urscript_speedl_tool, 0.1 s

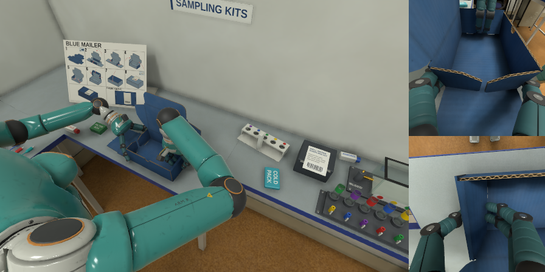R -109 692 518, 2 100 4, -86 0 50, 29, tips 0 -24 144, 12 23 145, -12 21 146. L -265 702 623, 73 53 -43, -51 1 -86, 126, tips 0 86 139, 12 -66 149, -12 -63 146. Base. Camera 724, -1 72 69, 100 1 0

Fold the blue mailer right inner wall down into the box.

speedl(in_tool([0.000, 0.000, 0.000, 0.00, 0.00, 0.00]), a=5) # right
rq_move(227) # right
set_thumb([0.000, 0.040, -0.009]) # right
set_index([0.000, -0.031, -0.010]) # right
set_middle([0.000, -0.024, -0.008]) # right
speedl(in_tool([0.000, 0.000, 0.000, 0.00, 0.00, 0.00]), a=5) # left
rq_move(15) # left
set_thumb([0.000, 0.000, 0.000]) # left
set_index([0.000, 0.000, 0.000]) # left
set_middle([0.000, 0.000, 0.000]) # left
set_base([0.000, 0.000, 0.00])
